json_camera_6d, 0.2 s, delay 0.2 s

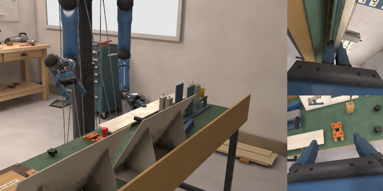R -334 -6 1501, 60 76 -25, -59 21 -78, 94. L 0 74 1895, 57 36 -74, 14 -93 -35, 11. Base. Camera 634, 3 -96 -28
{"right": {"position": [-0.334, -0.006, 1.501], "rotation": [0.546, -0.612, -0.572, -0.587, 0.208, -0.783], "gripper": 0.094}, "left": {"position": [0.000, 0.074, 1.895], "rotation": [0.808, -0.098, 0.581, 0.137, -0.928, -0.347], "gripper": 0.011}, "base": [0.000, 0.000, 0.000]}

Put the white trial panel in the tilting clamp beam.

{"right": {"position": [-0.334, -0.006, 1.501], "rotation": [0.546, -0.612, -0.573, -0.587, 0.209, -0.782], "gripper": 0.094}, "left": {"position": [0.007, 0.011, 1.869], "rotation": [0.804, -0.081, 0.589, 0.182, -0.909, -0.374], "gripper": 0.000}, "base": [0.000, 0.000, 0.000]}
